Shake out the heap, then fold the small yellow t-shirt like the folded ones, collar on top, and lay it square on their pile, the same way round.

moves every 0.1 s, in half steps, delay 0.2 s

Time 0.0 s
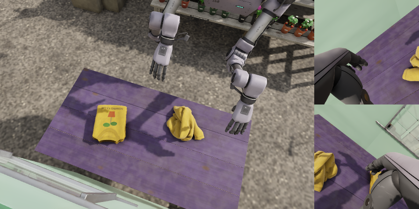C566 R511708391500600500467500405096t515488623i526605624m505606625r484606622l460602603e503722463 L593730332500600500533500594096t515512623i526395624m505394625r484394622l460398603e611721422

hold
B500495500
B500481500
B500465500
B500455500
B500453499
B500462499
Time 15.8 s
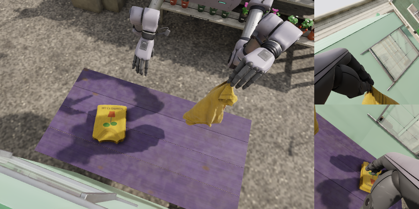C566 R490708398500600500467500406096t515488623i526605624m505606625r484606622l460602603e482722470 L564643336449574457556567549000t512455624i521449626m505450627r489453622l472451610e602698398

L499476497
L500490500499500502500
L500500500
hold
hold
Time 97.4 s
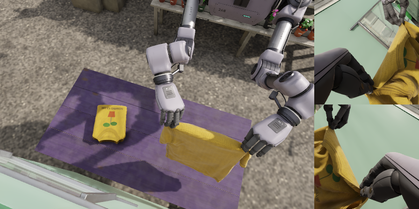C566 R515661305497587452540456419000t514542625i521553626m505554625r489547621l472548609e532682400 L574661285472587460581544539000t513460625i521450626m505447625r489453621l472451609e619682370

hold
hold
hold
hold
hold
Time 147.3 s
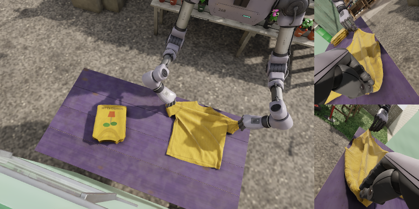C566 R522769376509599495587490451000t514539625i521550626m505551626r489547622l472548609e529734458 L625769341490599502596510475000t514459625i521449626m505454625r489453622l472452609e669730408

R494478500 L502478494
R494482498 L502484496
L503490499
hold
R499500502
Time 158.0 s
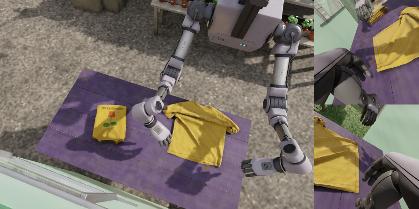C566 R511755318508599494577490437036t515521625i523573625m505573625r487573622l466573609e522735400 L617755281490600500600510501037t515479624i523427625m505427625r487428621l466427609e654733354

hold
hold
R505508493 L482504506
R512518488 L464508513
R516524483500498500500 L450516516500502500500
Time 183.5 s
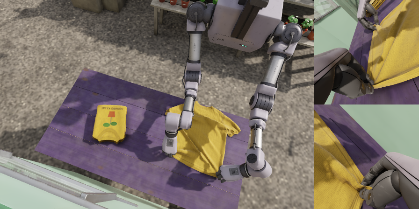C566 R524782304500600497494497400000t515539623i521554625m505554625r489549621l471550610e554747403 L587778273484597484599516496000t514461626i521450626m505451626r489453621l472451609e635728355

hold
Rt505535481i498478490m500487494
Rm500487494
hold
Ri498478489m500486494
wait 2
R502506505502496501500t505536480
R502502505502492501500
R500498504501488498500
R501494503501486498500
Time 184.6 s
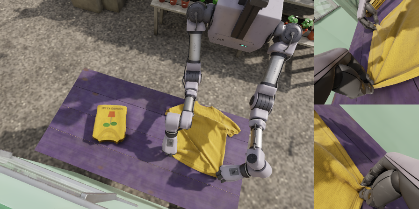C566 R524781305500600497495497400000t515538623i521553625m505553626r489547621l472548610e554747403 L587778273484597484599516496000t514461626i521450626m505451626r489453621l472451609e635728355

R500488500500484500500i498477489
R502484496498484499500t505537480
R503484497498484499500m500486493
R503484497500482500500
R503484497500480500500m500485493
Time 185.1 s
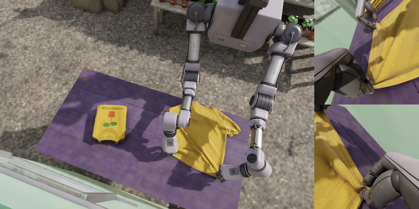C566 R524779305501600496509496400000t515539623i521553626m505553626r489547621l472548610e551746402 L587778273484597484599516496000t514461626i521450626m505451626r489453621l472451609e635728355

R503484497500480500500
R506484496498480499500
R508484497498478499500t506538479i498476488m500485492
R513484495496478498500
R518482493496480498500
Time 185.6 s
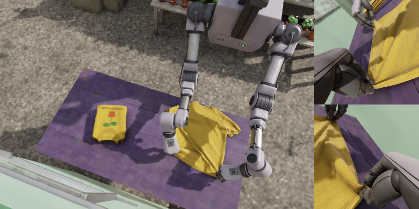C566 R525775304501600496524496403000t515539623i521553626m505553627r489547621l472548610e549744400 L587778273484597484599516496000t514461626i521450626m505451626r489453621l472451609e635728355

R525482491497480497500
R531482489497478497500
R529486488496478498500
R529492488496480498500
R528500490495482496500
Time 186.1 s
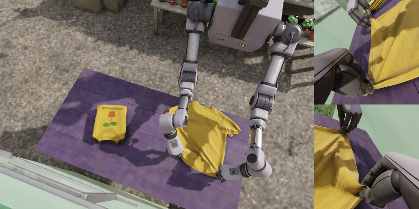C566 R531771302504600493542492410000t515539623i521553626m505553627r489547621l472548610e547741398 L587778273484597484599516496000t514461626i521450626m505451626r489453621l472451609e635728355

R525504491495482496500
R523510492495482496500
R523514492495484496500
R521518491495486496500
R521518491497486497500
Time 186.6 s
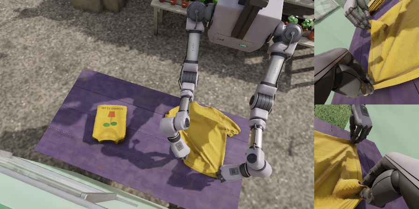C566 R538771299508599490557488419000t515539623i521553626m505553627r489547621l472548610e547738395 L587778273484597484599516496000t514461626i521450626m505451626r489453621l472451609e635728355

R518518493497488497500
R516514494496490498500
R510510498
hold
hold
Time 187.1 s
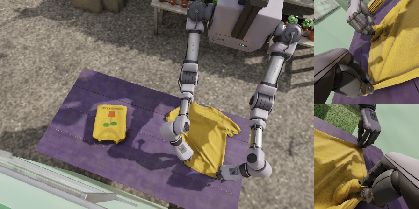C566 R543775297512599488566484427000t515539623i521553626m505553627r489547621l472548610e547736394 L587778273484597484599516496000t514461626i521450626m505451626r489453621l472451609e635728355

hold
hold
R492500503502504501500
R482498507504510502500
R475498509505514504500
R472498510505514504500
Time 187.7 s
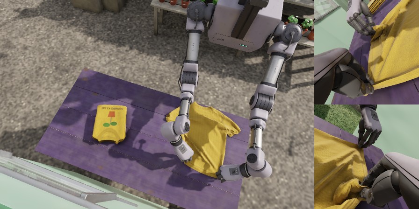C566 R542775298511599489564485425000t515539623i521553626m505553627r489547621l472548610e547737394 L587778273484597484599516496000t514461626i521450626m505451626r489453621l472451609e635728355

R470498509505516504500
R470498509507518505500
R472498510507520505500
R472500510505522504500
R473502508505522504500
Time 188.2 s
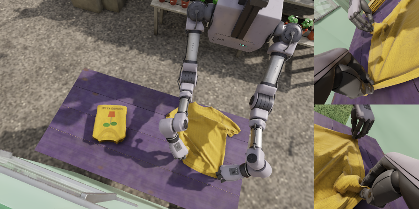C566 R534775301505600493552491415000t515539623i521553626m505553627r489547621l472548610e547740396 L587778273484597484599516496000t514461626i521450626m505451626r489453621l472451609e635728355

R474504506506524502500
R476506505504524502500
R476508505504524502500
R476508505504524502500
R479508504504526502500
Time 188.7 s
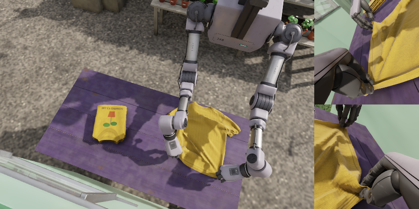C566 R527776302502600496533495406000t515539623i521553626m505553627r489547621l472548610e547742399 L587778273484597484599516496000t514461626i521450626m505451626r489453621l472451609e635728355

R481508503501524503500
R484510502501524503500
R486508503502522501500
R486508503502520501500
R488506502502518501500
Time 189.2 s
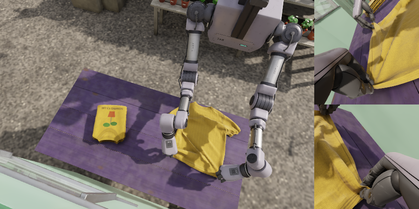C566 R523778303501600497514497401000t515539623i521552626m505553627r489547621l472548610e548744400 L587778273484597484599516496000t514461626i521450626m505451626r489453621l472451609e635728355

R490508502500518500500
R493506501500516500500
R493506501499512502500
R494502500499508502500
hold
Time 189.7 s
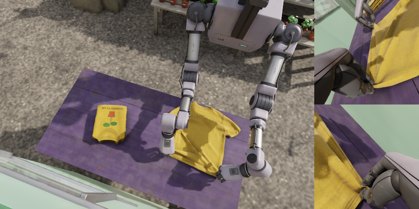C566 R520780304500600498498498400000t514539623i521552626m505553627r489547621l472548610e550745401 L587778273484597484599516496000t514461626i521450626m505451626r489453621l472451609e635728355

R500500500
hold
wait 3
R503506499t506535482i498478490m500486493r500501501l500501500 Lt504471487i499515494m500508495r500499500l500499500
R503510497t503518492i499493496m500499497r499510502l498509501 Lt502484493i500504498m500499498r499492501l499494501
R506512496t501488501i502519501m500515499r498528502l495525502 L500502500t501505498i501487500m500490498r498480502l497485501
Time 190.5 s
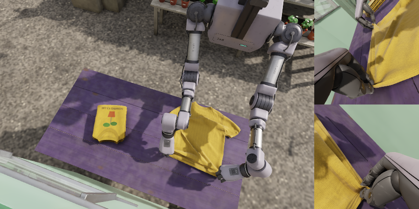C566 R520780304500600498495498400000t514539623i521552626m505553627r489547621l472548610e551745401 L587778273484597484599516496000t514461626i521450626m505451626r489453621l472451609e635728355

R507510494t500471501i503529500m500526499r497531501l494528501 Lt501518499i502481500m500479500r498478500l495478500
R505508493t501467501i503526499m500525499r498521499 Lt501521500i502478499m500481500r499485500l497484500
R500506494t500475500i502525498m500522499r499509498 Lt500516500i501485499m500485500r499491499l498492499
R500508496503500499500t500484499i502516497m500515498r499506498l499507498 L499502502t500505500i501494500m500494500l499495499
R500506496t500489499i500504500m500504500 Lm500498500
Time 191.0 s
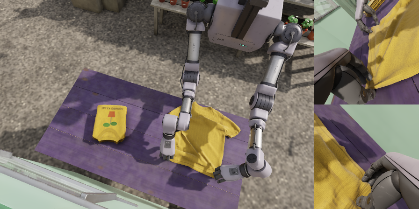C566 R520781302500600497495497400041t515519624i523576626m505576625r487577623l466576611e551744401 L587778273484597484599516496026t515474624i522433626m505433625r487431622l467431610e635728355

R500506496i500496501m500498501 Li500501500
R499506493t500506500m500498501r500498500l500499500
R499504493t501521500i499490501m500497501 L499502502
R498504495t502534496i499486499m500495500
R499506493t502534493i499485498m500494499l500499500
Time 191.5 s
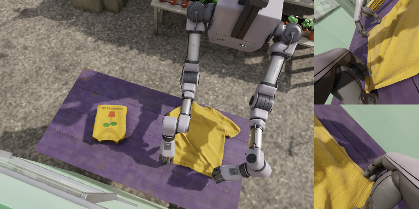C566 R520782300500600499495499400063t515506623i524584625m505584625r486582621l465582609e550742398 L587778273484597484599516496037t515479624i523427625m505427625r487427622l466426609e635728355

R499506493t501519496i499489498m500492499r500496500l501496500 L500500500
R499504493t500503501i500495500m500493500r501492500l501493500
R498502495t499494504r501490500l502491500
R499502497t499493503m500497501r501491500l502492500
Rt499494502m500498501r501493500l501494500
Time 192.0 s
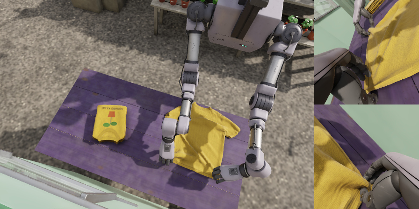C566 R520782298500600498496498400017t517540620i522568624m505575624r487577622l466577610e549741397 L587779273484597484599516496037t515479624i523428625m505427625r487427622l466426609e635728355

Rt499495502l501496500
Rt499495502i500501501
Rr500498500l500498500
R501506503l500498500
Rm500499500r500498500 L501502503
Rt500496501
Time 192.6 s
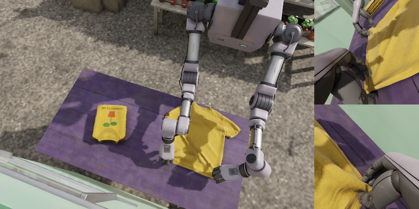C566 R520781297500600498495498400022t515532623i522568625m505572625r488566622l468567610e549740397 L586779273484597484599516496037t515479624i523428625m505427625r487427622l466426609e635728355

Rl500499500
hold
hold
R500486504t499496501r500501500 L502488501
R498466504t499493501i500502500r500504500l499503500 L504472502
R497450501500498500500t500492500i500503500m500501500r499507500l499507500 L507462499
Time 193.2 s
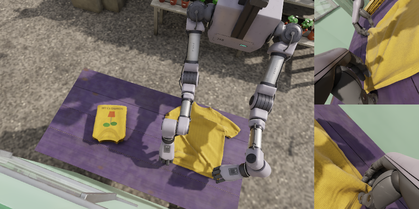C566 R520781297500600499495499400023t516532624i522568625m505571625r488564622l468565610e549740397 L587779273484597484599516496037t515479624i523428625m505427625r487427622l466426609e635729355

R496446500498496499500t500493500i500504500r499507500l498508500 L508460497
R492448503498488499500t500495500 L509458495503498499500
R490450509500478500500 L512458497504496500500
R487452514500474500500 L516458498504494500500
R484450522498472499500 L523458503505492498500
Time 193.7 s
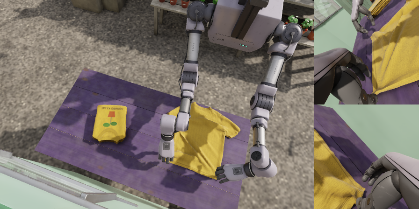C566 R518769298500600498501498400035t515522624i523572625m505572625r487572622l466573610e548739395 L589769273485598485599515497037t515479624i523428625m505427625r487427622l466426609e636729355

R482452532499472497500 L526460511507492499500
R479452539499470497500 L531458515509492499500
R477456545498470499500 L535458519509492499500
R476460551498470499500 L538464523508492497500
R473464558499470497500 L543466527508492497500
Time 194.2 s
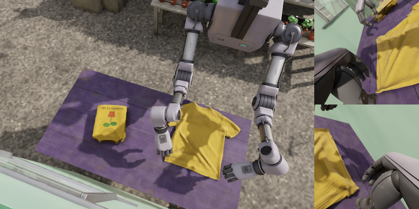C566 R514756306501600497527496404036t515521624i523573625m505572625r487573622l466574610e539738396 L595757275486598489599514505037t515479624i523428625m505427625r487427622l466426609e639731355

R471468564501472498500 L544468529507492499500
R470476566501474498500 L545472532507492499500
R472482566501476498500 L547478533507492499500
R472486566501476498500 L545480532507492499500
R474490563499478497500 L541486530507494499500
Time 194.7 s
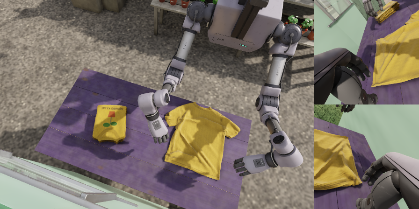C566 R507748322503600496551495414036t515521624i523573625m505572625r487573622l466574610e527740402 L607749283489599494598512513037t515479624i523428625m505427625r487427622l466426609e647736357

R474494556499482497500 L540488528505496498500
R477498549501486498500 L535490526504496500500
R488500529501490498500 L520496515
R495500511 L507498503
hold
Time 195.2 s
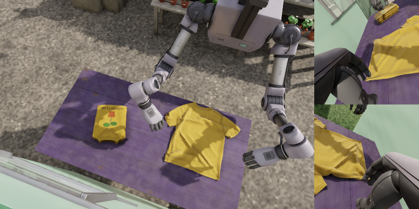C566 R501746337505600495565494424036t515521624i523573625m505572625r487573622l466574610e512743415 L617745291490599498598510518037t515479624i523428625m505427625r487427622l466426609e658741361

hold
hold
hold
B499497500
L500500500 B499489500
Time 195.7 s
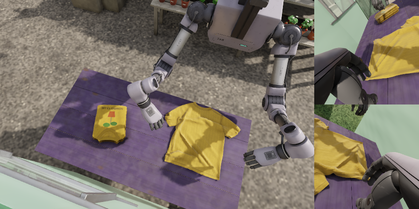C566 R501746337505600496565493424036t515521624i523573625m505572625r487573622l466574610e511743415 L617745290490599498598510518037t515479624i523428625m505427625r487427622l466426609e659741361

B498478500
B496466500
B494455500
B494446500
B493440500
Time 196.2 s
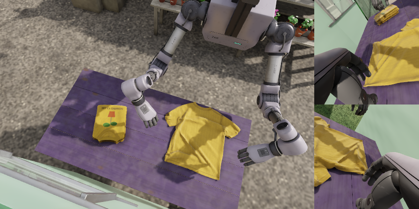C566 R492746341505600495565493424036t515521624i523573625m505572625r487573622l466574610e504743418 L608745295490599498598510518037t515479624i523428625m505427625r487427622l466426609e651741364

B493434500
B492432500
B492431500
B492434500
B493439500
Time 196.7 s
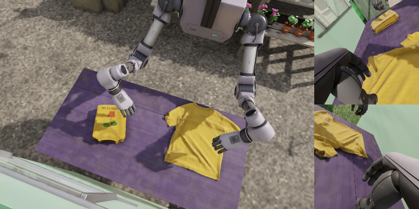C566 R462746356505600496565493424036t515521624i523573625m505572625r487573622l466574610e475743432 L578745309490599498598511518037t515479624i523428625m505427625r487427622l466426609e623741378

B494445500
B495452500
B496463500
B497473500
B498485500
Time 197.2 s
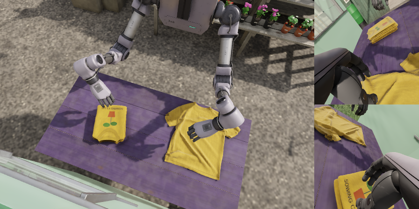C566 R432745370505600496565494424036t515521624i523573625m505572625r487573622l466574610e444743448 L549746323489599498598511518037t515479624i523428625m505427625r487427622l466426609e591741393

hold
hold
hold
hold
hold
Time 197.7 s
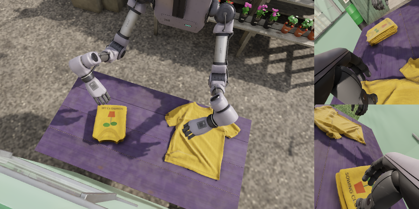C566 R430746371505600495565493424036t515521624i523573625m505572625r487573622l466574610e440743449 L547745325490599498598510518037t515479624i523428625m505427625r487427622l466426609e588741395

hold
hold
L491504511498502499500t500499500i500501500m500501500r500502500l500502500
L479508524496506500500t500497500
L471512533496508500500t500491499i500504500m500502500
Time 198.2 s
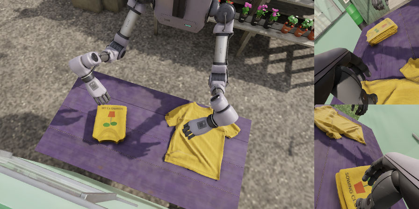C566 R430746371505600496565493424036t515521624i523573625m505572625r487573622l466574610e440743449 L546745325490599498598510518037t515479624i523428625m505427625r487427622l466426609e588741395

L470514535494510500500t500499500i500501500m500501500
L467520538494512500500
L466522540494512500500
L465526542494512500500
L465530542491512501500
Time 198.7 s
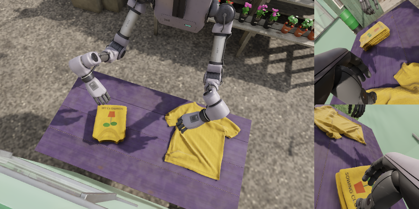C566 R430746371505600496565493424036t515521624i523573625m505572625r487573622l466574610e440743449 L538750335489599493599511508032t515476624i523429625m505429625r487429622l467428609e581748403

L466534540491514501500
L468536539491514501500
L471536538492514499500
L474538535494514500500
L475542533497514497500
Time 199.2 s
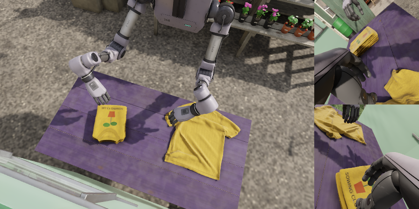C566 R430746371505600496565493424036t515521624i523573625m505572625r487573622l466574610e440743449 L530758344488598487599512497033t515477624i523429625m505429625r487429622l467428609e573754412

L479542530502512494500
L480544526508510490500
L485546520511508489500
L491544511511506489500
L498542504512504492500
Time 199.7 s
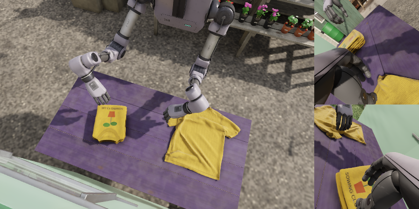C566 R430746371505600496565493424036t515521624i523573625m505572625r487573622l466574610e440743449 L524769352492599490599507486033t515477624i523429625m505429625r487429622l467428609e565757421

L500538500513502495500
L501532498510500496500
L500518500
L500506500503500499500
hold
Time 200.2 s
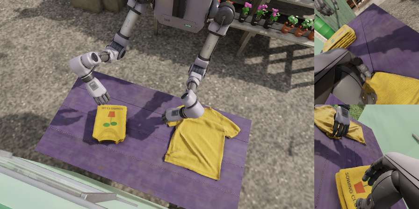C566 R430746371505600496565493424036t515521624i523573625m505572625r487573622l466574610e440743449 L524779353498600500599502484033t515477624i523429625m505429625r487429622l467428609e563756420

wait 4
L501500498
hold
hold
hold
L500502500
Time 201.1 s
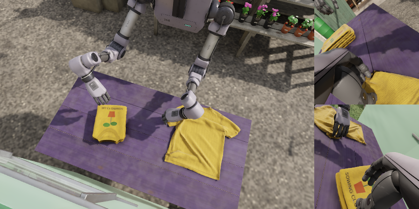C566 R430746371505600496565493424036t515521624i523573625m505572625r487573622l466574610e440743449 L524779353498600501599502484033t515477624i523429625m505429625r487429622l467428609e564756420

L500504500
L500506500
L500506500
L500506500
L500506500
L500506500
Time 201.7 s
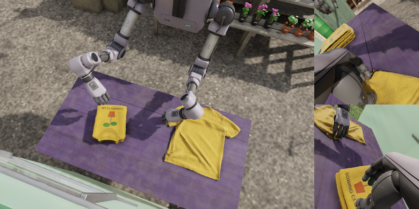C566 R430746371505600496565493424036t515521624i523573625m505572625r487573622l466574610e440743449 L524780353498600501599502484033t515477624i523429625m505429625r487429622l467428609e564756420

L500506500
L500506500
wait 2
Lt499500500i500501500m500501500r500502500l500502500
Lt499496500i500504500m500505500r500505500l501505500
Lr500505500l501505500
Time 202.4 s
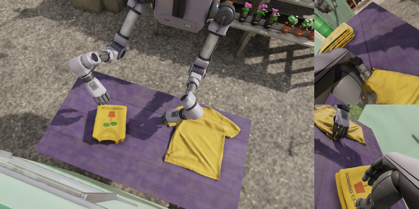C566 R430746371505600496565493424036t515521624i523573625m505572625r487573622l466574610e440743449 L524781353498600500599502484032t515477624i523429625m505429625r487429622l467428609e564756420

L499504502t500496500i500504500m500505500r500505500l501505500
L499506502t500496500i500504500m500505500r500505500l501504500
Lt500496500i500504500m500505500r500505500l501504500
Lt500496500i500505500m500505500r500505500l501504500
Lt500495500i500505500m500505500r500505500l501504500
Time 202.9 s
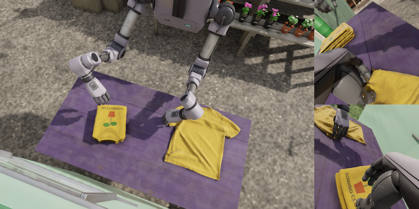C566 R430746371505600496565493424036t515521624i523573625m505572625r487573622l466574610e440743449 L524781353498600500599502484022t515473624i522435625m505436625r488437622l468435609e564756420

L499504502i500505500m500505500r500506500l501504500
Lt500495500i500505500m500505500r500506500l501504500
L499506502t501495500i500505500m500505500r501506500l501504500
Lt501495500i500505500m500505500r501506500l501504500
Lt500494500i499505500m500505500r501506500l501504500
